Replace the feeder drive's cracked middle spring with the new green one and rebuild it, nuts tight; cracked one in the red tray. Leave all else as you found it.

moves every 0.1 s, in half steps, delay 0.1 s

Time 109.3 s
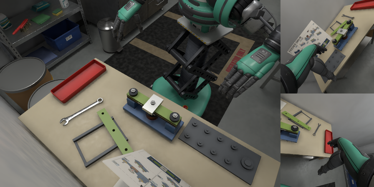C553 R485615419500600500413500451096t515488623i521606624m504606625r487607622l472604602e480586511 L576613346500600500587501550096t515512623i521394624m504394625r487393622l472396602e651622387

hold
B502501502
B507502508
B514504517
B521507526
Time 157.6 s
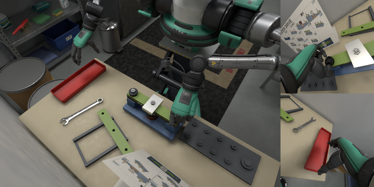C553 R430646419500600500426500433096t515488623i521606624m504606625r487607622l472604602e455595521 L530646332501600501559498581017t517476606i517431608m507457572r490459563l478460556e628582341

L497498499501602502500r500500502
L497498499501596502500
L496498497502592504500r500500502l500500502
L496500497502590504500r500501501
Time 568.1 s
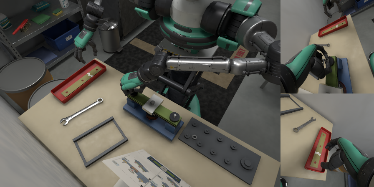C553 R431646419500600500425500434054t515512625i524581625m507581625r490540566l478539560e454605521 L489645363500600500593500463005t518468607i521441609m507455563r490458556l478458551e590586333

L501502502500600500500
L501502502500610500500e425544509
L501502502500616500500
L501502502500616500500e396518532
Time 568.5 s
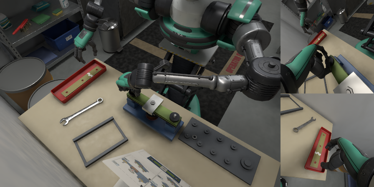C553 R431646419500600500425500434054t515512625i524581625m507581625r490540566l478539560e454604521 L488645363500600500544500410005t518467606i521440609m507455563r490457556l478458551e576596335

L501502502500616500500
L501502502500614500500e404500550
L501502502500580500500
L500500500497534499500t503488493
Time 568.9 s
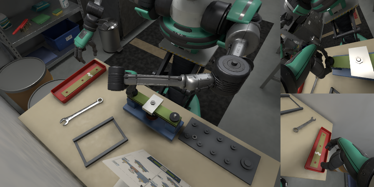C553 R431646419500600500425500434054t515512625i524581625m507581625r490540566l478539560e454604521 L488645364500600501473501404005t518467606i521440609m507455563r490457556l478458551e560598341

L502500499
hold
L502500499498500501500t502489495
L502500499498498501500t501495498i500506497
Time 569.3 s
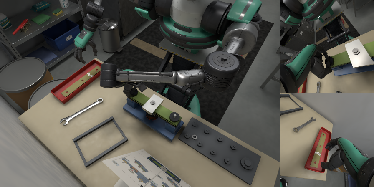C553 R431646419500600500425500434054t515512625i524581625m507581625r490540566l478539560e454604521 L488645364500600500459500409005t518467606i521440609m507455563r490457556l478458551e557597344

L502502499500496500500t500501500i500499500
L501502497500494500500
L499500498500492500500t500502500i500498500
L500500500498458501500t500503500i500498500
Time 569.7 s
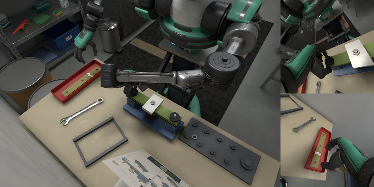C553 R431646419500600500425500434054t515512625i524581625m507581625r490540566l478539560e454604521 L489646364500600500461500408006t518468607i521439609m507455563r490457556l478458551e557597343

L499500498498416501500t500505500i500495500m500500501e572498461
L500498496500390500500t499507501i498492499m500501505r500501502l500500503
L502496495501384502500t499504500i497494499m500502507r500502506l500501504e603486460
L501498497501382502500m500502508r500502504l501503504
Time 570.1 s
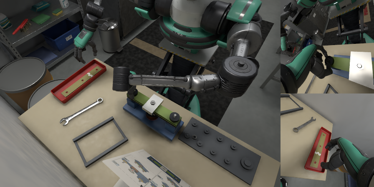C553 R431646419500600500425500434054t515512625i524581625m507581625r490540566l478539560e454604521 L488646363501600499510499401014t518474607i520434609m507455564r490457556l478458552e569597337

L502498499501384502500t500499499m500500506r500502506l501502505e595460481
L502498499501394502500i499500500m499500504r500501505l500500503
L502496499499404503500l500500503e549426506
L502498499499412503500m500500502
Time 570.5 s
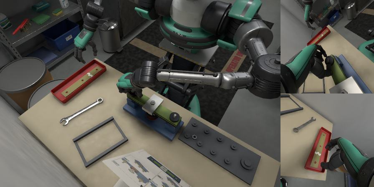C553 R431646419500600500425500434054t515512625i524581625m507581625r490540566l478539560e454604521 L489646363501600500584499446016t517475606i517431608m506457573r490460564l478460558e590586333

L502498499501418502500r500500501
L503498501501422502500r500500501
L502500504500420500500e484470512
L501500502499410498500e472514498
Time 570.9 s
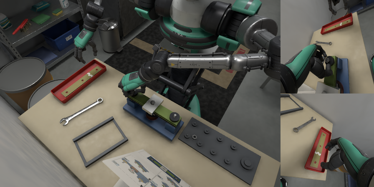C553 R431646419500600500425500434054t515512625i524581625m507581625r490540566l478539560e454605521 L489646362500600500600500494016t517475606i517431608m506457574r490460566l478461559e591575336

L500498500500398500500
L502498499500388500500
L500498500498384501500e408478530
L501500502497384499500
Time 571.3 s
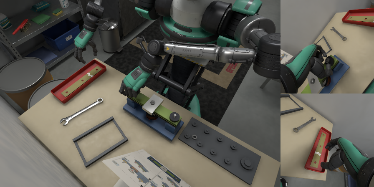C553 R431646419500600500425500434054t515512625i524581625m507581625r490540566l478539560e454604521 L489646363500600501580499560016t517474606i517431608m507457575r490460566l478461559e582576337

L502498504497382499500e397494544
L503500505499382498500e402496551
L502500504499382498500
L500498504501382497500e422518546
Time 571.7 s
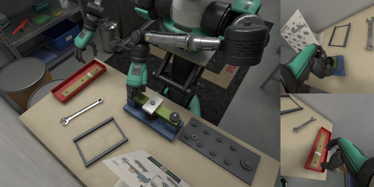C553 R431647419500600500425500434054t515512625i524581625m507581625r490540566l478539560e454605521 L490646363499600500509500600016t517474606i517431608m507457575r490460566l478461559e562573346

L501500506501388497500e434512547
L503500505499426498500e458496538
L502500504499470498500
hold
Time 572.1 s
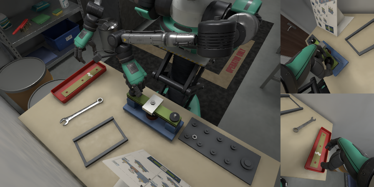C553 R431647419500600500425500434054t515512625i524581625m507581625r490540566l478539560e454604521 L490646364500600500439500579016t517474606i517431608m507457575r490460566l478461559e549575355

hold
hold
hold
L500502500
hold
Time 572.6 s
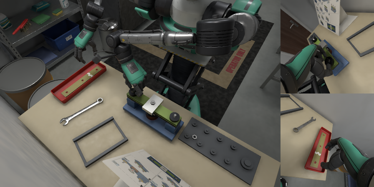C553 R431646419500600500425500434054t515512625i524581625m507581625r490540566l478539560e454604521 L490646364500600500438500579016t517474606i517431608m507457575r490460566l478461559e549575355

hold
hold
Lt500495500i500505500
L501500502500502500500
L501500502501504502500i500505500
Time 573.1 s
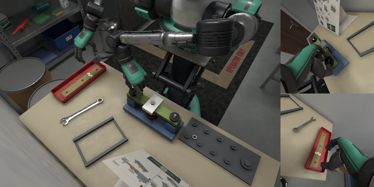C553 R431646419500600500425500434054t515512625i524581625m507581625r490540566l478539560e454604521 L490646364500600500439500579012t517472606i517433608m507457575r490460566l478461559e549575355

Li501505500
L502498499500502500500i500505500
Lt500499500i500505500
L500498500500504500500t500497500i500501499
